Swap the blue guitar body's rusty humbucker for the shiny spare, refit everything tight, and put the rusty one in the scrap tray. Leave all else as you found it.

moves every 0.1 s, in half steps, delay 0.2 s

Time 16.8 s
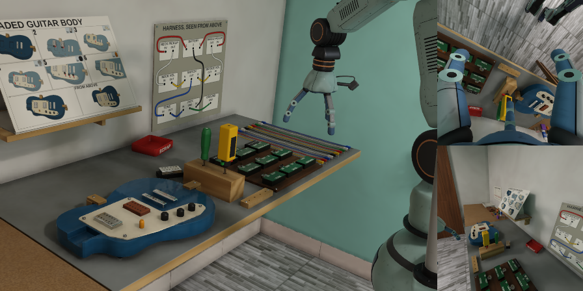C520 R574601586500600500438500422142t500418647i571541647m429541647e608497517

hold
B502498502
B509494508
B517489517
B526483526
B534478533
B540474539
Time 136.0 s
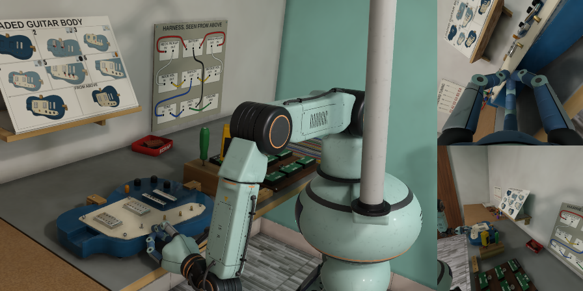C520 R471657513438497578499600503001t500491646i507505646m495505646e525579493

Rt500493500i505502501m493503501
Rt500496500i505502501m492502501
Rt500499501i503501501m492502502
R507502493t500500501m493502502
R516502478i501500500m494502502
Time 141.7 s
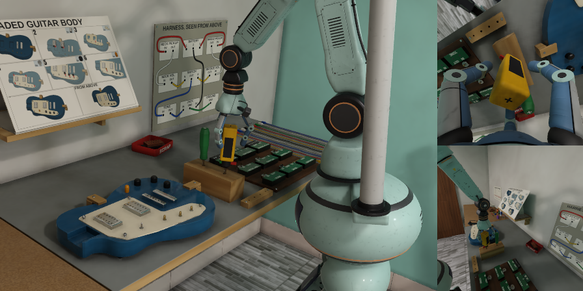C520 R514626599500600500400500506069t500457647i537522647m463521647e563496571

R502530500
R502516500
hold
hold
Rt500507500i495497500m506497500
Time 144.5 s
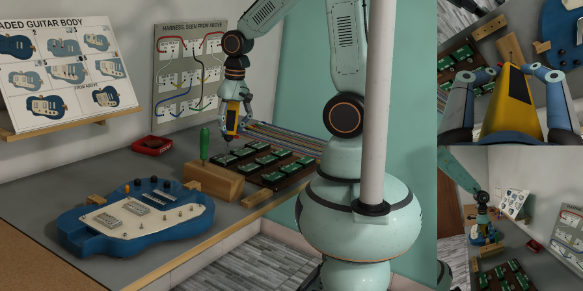C520 R514614599500600500400500506040t500475645i526514646m475514646e571493567

R413496464498510500500
R417496470498518500500
R427496480500526502500
R433496489500530502500
R439496492498534502500t500520490i470486484m530486483
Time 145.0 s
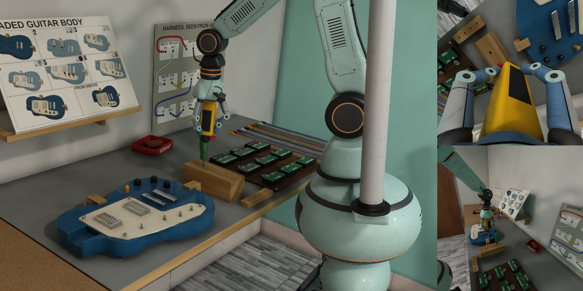C520 R495614591501600500401501516040t500475645i526514646m475514646e560497570

R444498493498536502500
R444498485500534500500
R438500465500526500500
R434504446500516502500
R434506432500512502500
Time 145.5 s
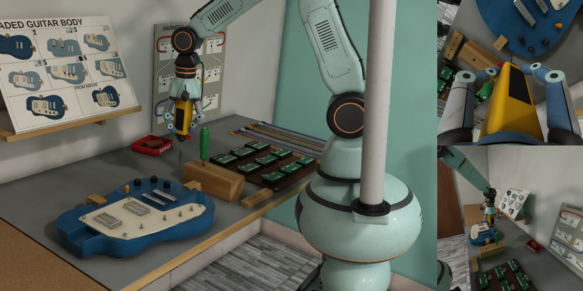C520 R478613588501600500411500546040t500475645i526514646m475514646e548502571

R436506423498510502500
R437506421498510502500
R437506421498510500500
R442504424498508500500i469486483m531486482
R450504434500508502500
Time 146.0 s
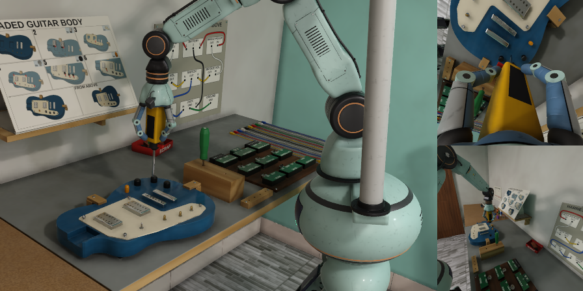C520 R458615568500600501418500558040t500475645i526514646m475514646e533511564

R462502450500506502500
R475502468498504500500
R489500484
hold
hold
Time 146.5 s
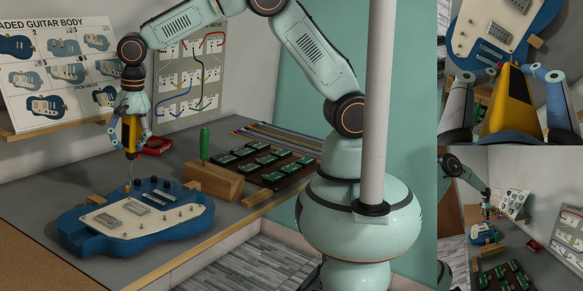C520 R448617554501600501422500562040t500475645i526514646m475514646e526516559

hold
hold
hold
hold
R500514502498500498500
R501532504497500496500
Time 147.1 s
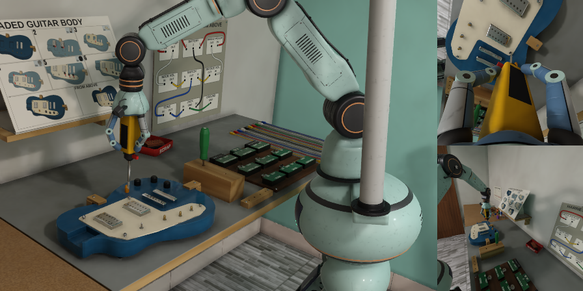C520 R448617554500600500422500562040t500475645i526514646m475514646e526516559

R498532502
R500524500
R502518500
R502522500t500521490i468486482m533486482
R500524500i467486482m533486481
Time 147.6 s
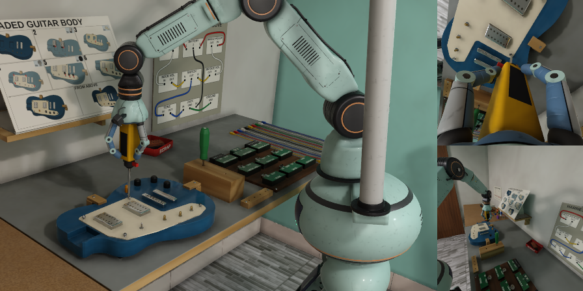C520 R448622554502600499422502562040t500475645i526514646m475514646e523519560

Rt500523489i469483482m532482481
R498524498
Rt500524488i468483481m533483480
hold
R500526502t500525487m533483479
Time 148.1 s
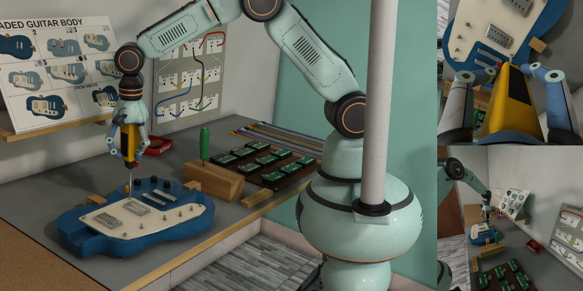C520 R448623554502600498422502562039t500475645i526513646m475513646e523519560

hold
Ri467482480m534482479
R498526498
R498526502t500527486i464482478m535482477
hold
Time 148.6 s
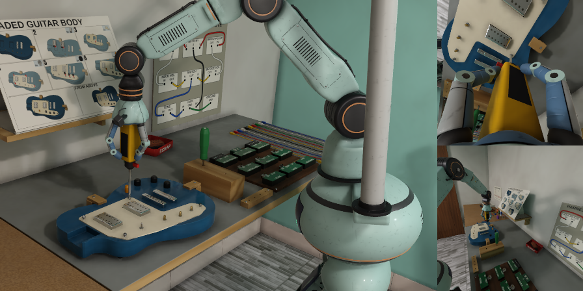C520 R448623554501600498422502562039t500475645i526513645m475513646e523519560

Ri465481477m536481476
R498526498
Rt500528485i464481477m536481476
R502526502
R502528498
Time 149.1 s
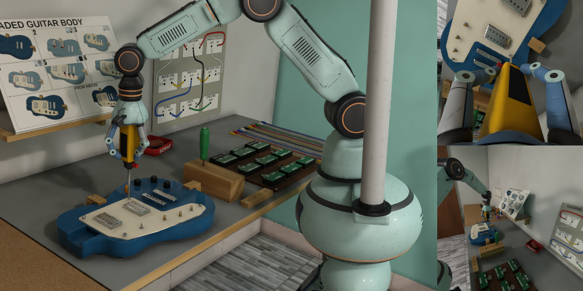C520 R447623554501600499422502562039t500475645i526513645m475512646e523519560

hold
hold
R502528502
hold
Rt500529485i463481476m537481475
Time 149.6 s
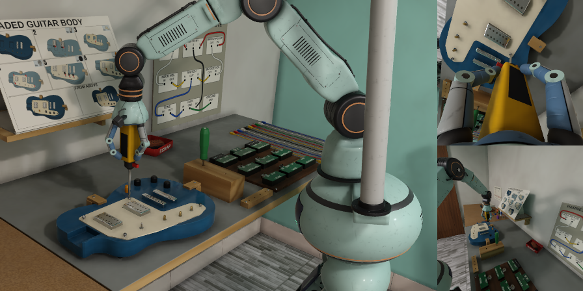C520 R448623554502600499422502562039t500474645i526512645m475512646e523519560

hold
hold
hold
hold
Ri464481477m537481476
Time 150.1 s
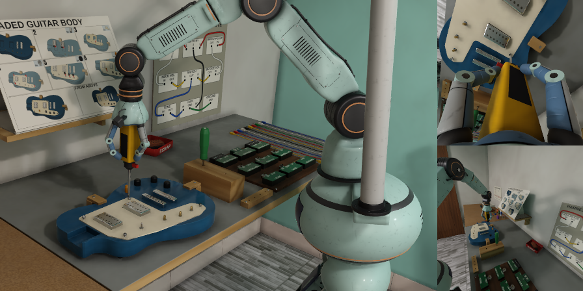C520 R447624554501600499422501562039t500475645i526513645m475512646e523519560

hold
Rt500527486m536481476
hold
hold
R502528498
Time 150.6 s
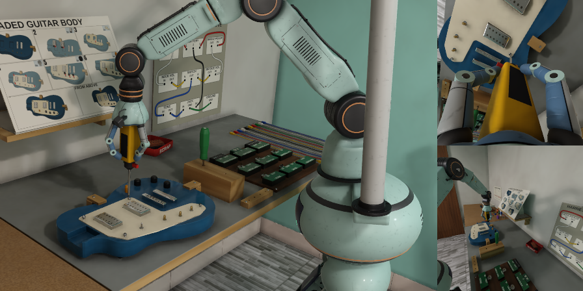C520 R447624554501600499422501562039t500475645i526513645m475512646e523519560

hold
hold
hold
hold
hold
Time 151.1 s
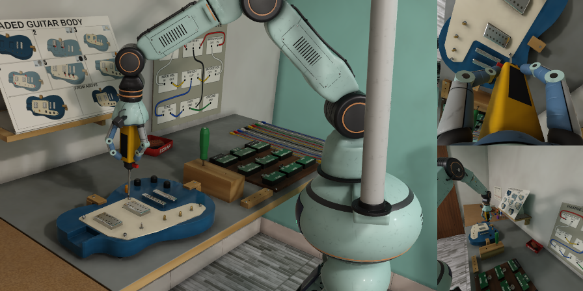C520 R447624554501600499422501562039t500475645i526513645m475512646e523519560

hold
hold
hold
hold
R502518498
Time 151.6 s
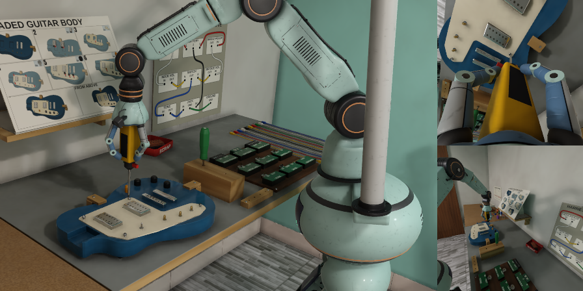C520 R447624554501600499422501562039t500475645i526513645m475512646e523519560

R502508498
R502504498
R502502500498498498500
R502500500
R500494500i465482478m536482477
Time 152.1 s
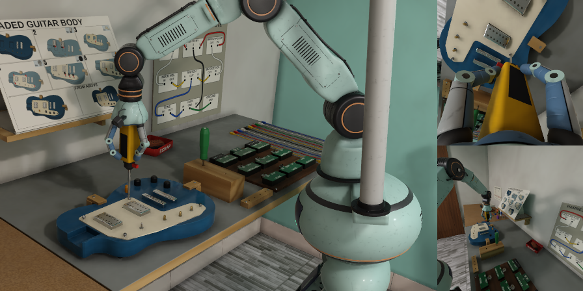C520 R447624554501600499422502562039t500475645i526513646m475512646e523519560

R500492500
R500492500
R502480500
R502466500
R502468500
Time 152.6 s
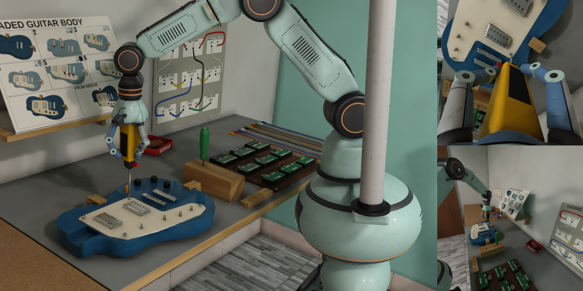C520 R448622554502600498421503561039t500475645i526513646m475512646e523519560

R500480500500502500500t500526487m535482478
hold
hold
Ri466482479
R502498500
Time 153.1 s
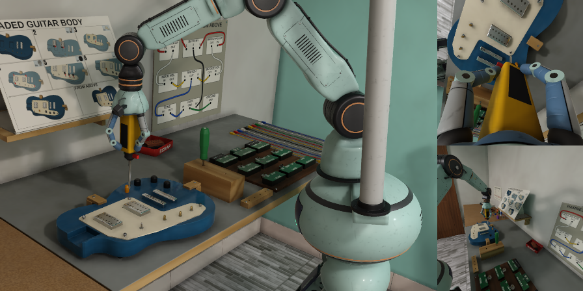C520 R448617554502600498422502562039t500475645i526513646m475512646e525517560

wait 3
R500518500
R500536498502502500500
R502536498
R502526500
R502522502
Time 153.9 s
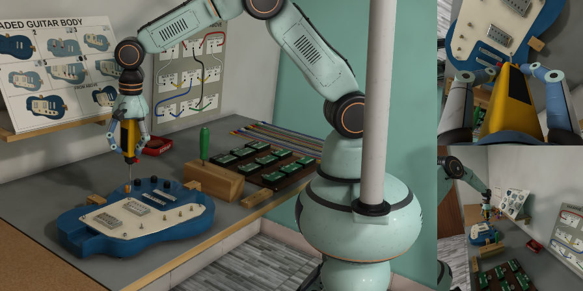C520 R448621554502600499422502563039t500475645i526513646m475512646e524518560

R500522500
R500524500i466483480m534482479
R500526500
R500526500500500498500
hold
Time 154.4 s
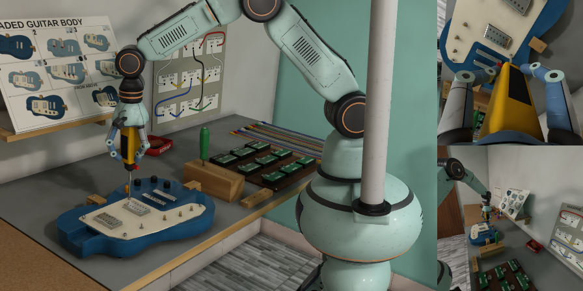C520 R448624554501600499422501563039t500475645i526513646m475513646e523519560

hold
hold
hold
hold
R500514500498502498500
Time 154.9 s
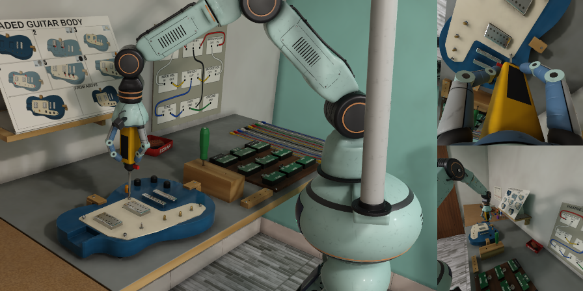C520 R448624554502600500421502561039t500475645i527512645m476514646e522520559

R500504500498498498500
R500500500500498500500
R502498500500498500500
R502496500
R500494500500498500500t500524488i466483480m533482479
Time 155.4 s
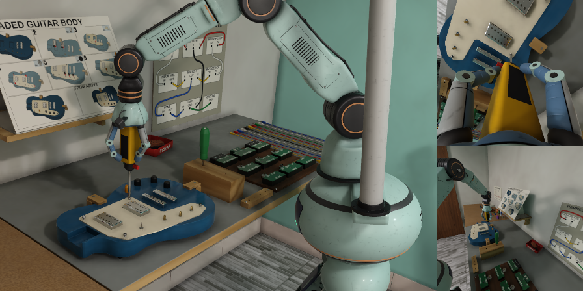C520 R448624554502600500419502559039t500475645i527512646m476513646e523519560

R500492500500496500500
R500488500i467483481m532483480
R500472498
R497462494500504500500i468483481
R485466476500506500500
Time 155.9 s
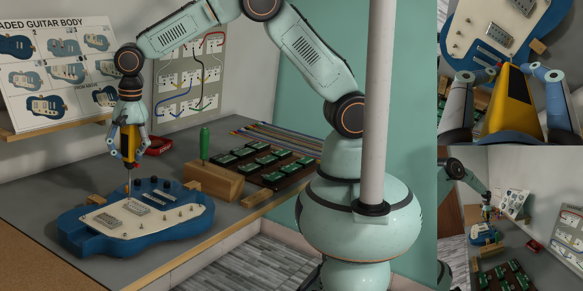C520 R448622554502600499418502557039t500475645i527513646m475513646e523519560

R469480457
R455494439500504498500
R447498429
R445500425498504500500
R445500427
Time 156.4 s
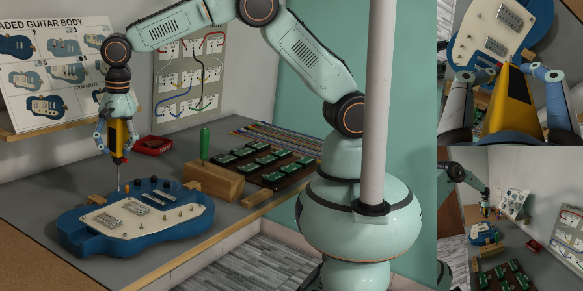C520 R440617543503600499420503560039t500475645i527513646m475513646e521522556

R450502434500502502500
R458502443500502502500
R469500457
R480498471498502500500
R489498486
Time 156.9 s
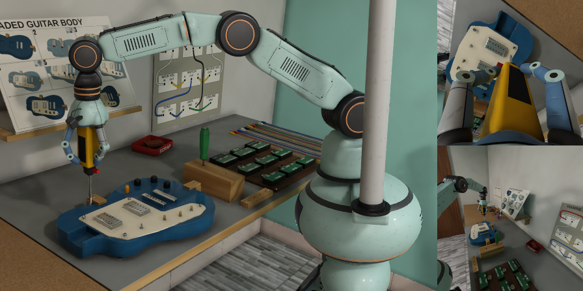C520 R427617526502600499422502562039t500475645i527513646m475513646e510538546

Ri468482481m533484480
hold
hold
hold
R500516502502502502500
R498532502502504502500
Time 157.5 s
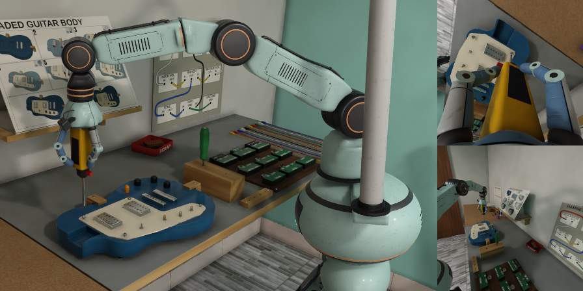C520 R425617523502600499422503563039t500475645i527512646m476514646e507543544

R498532500
R500524500
R500520502
R500522500
hold
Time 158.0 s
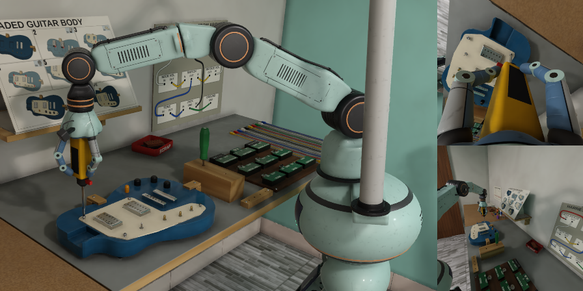C520 R424623523502600500423502564039t500475645i527512646m476514646e507545544

R498524500i467484481m532482480
hold
hold
hold
R498524500
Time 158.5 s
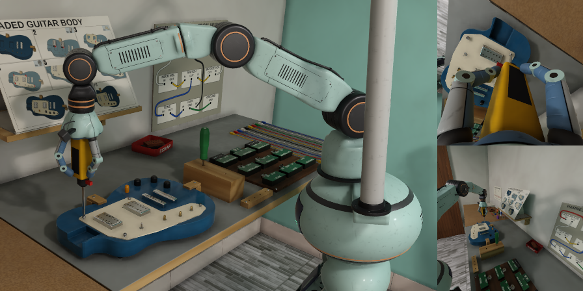C520 R425623523501600499423501564039t500475645i527512646m475513646e507545544

hold
hold
R498524500
hold
R500526500
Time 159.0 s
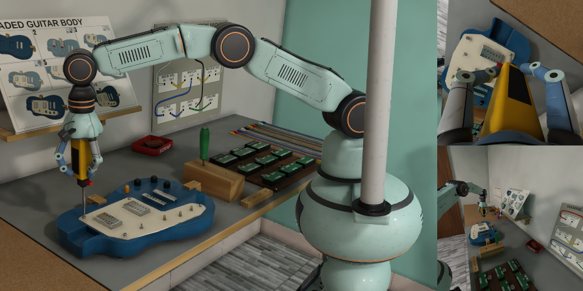C520 R425624523501600499423502564039t500475645i527512646m475513646e507545544

hold
hold
R498526500
hold
hold
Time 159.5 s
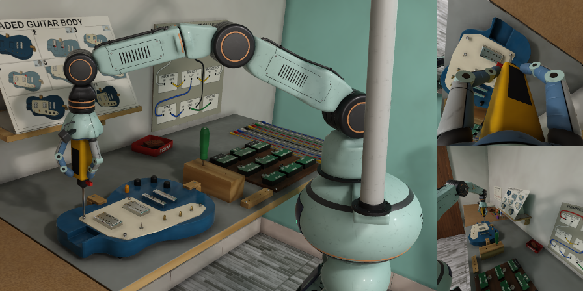C520 R425624523501600499423501564039t500475645i527512646m475513646e507545544

R498526500
hold
R498526500
hold
R500526500
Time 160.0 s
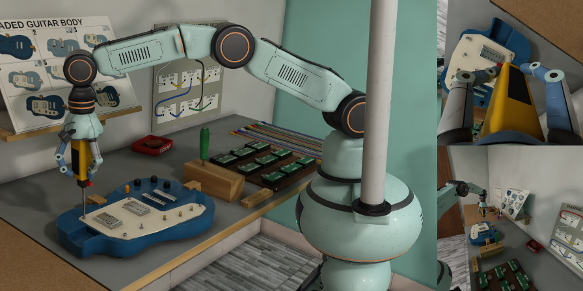C520 R425624523501600499423501564039t500475645i527512646m475513646e506545544

hold
R498526500
hold
hold
hold
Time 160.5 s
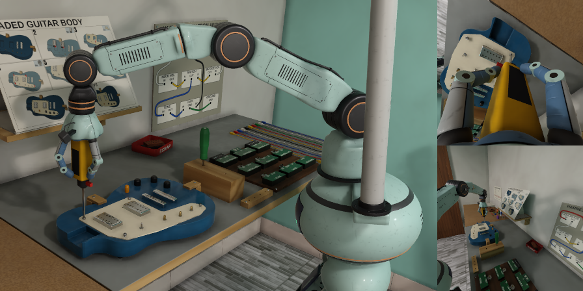C520 R425624523501600499423501564039t500475645i527512646m475513646e506545544

hold
R498526498500504500500
hold
hold
R498516500500500500500
R498506500500494500500
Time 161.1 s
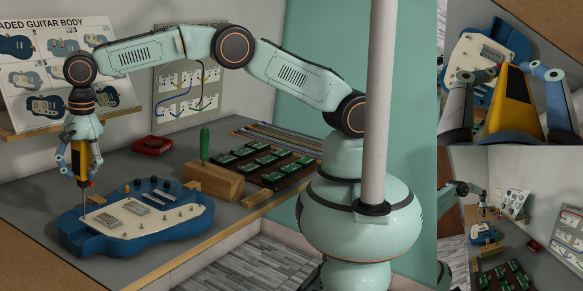C520 R425624523501600500422501563039t500475645i528510646m477515646e506545543

R498502498500494500500
R498500500500496500500
R500498500498494500500
R500496500498494502500
R500494500500494502500
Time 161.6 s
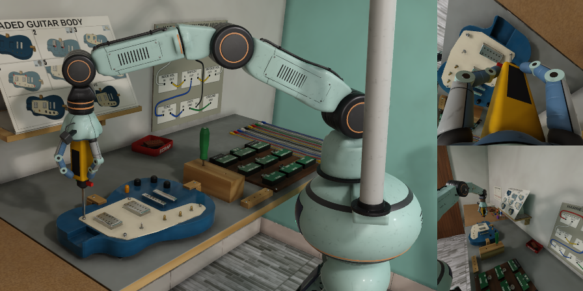C520 R425624523502600500419501559039t500475645i528511646m477514646e507545543

R500488498500494500500
R502474498500500500500i467484481m531483480
R507460496500508500500
R533466481500510500500
R558484464500508500500
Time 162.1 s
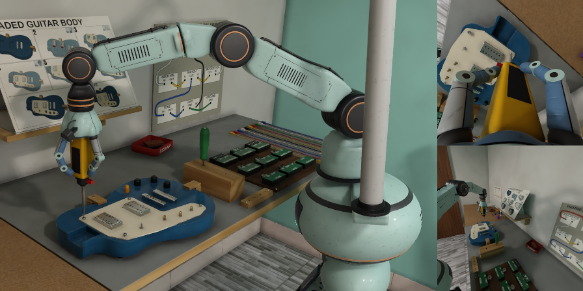C520 R425622523502600500417501555039t500475645i528511646m477514646e507544543

R576492452500506500500
R584498449500506500500
R580500452500506500500
R573500455500506498500
R557498466500506498500i468483481m531484480
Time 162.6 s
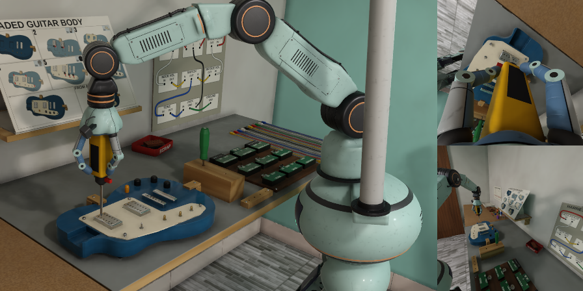C520 R440617513501600500421501561039t500475645i528511646m477514646e518528541

R537498479
R517498491
R506500497
hold
R500498500
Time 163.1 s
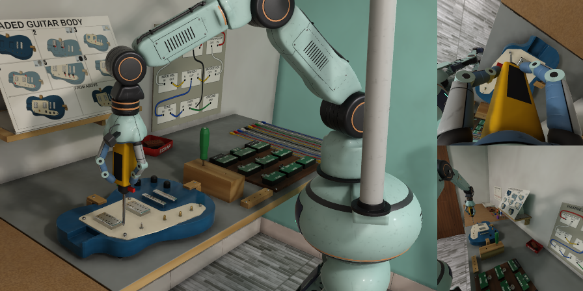C520 R453617505501600500424501564039t500475645i528511646m477515646e525520539

hold
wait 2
R500512502498506498500
R502524502498512498500
R502526502
R502522500
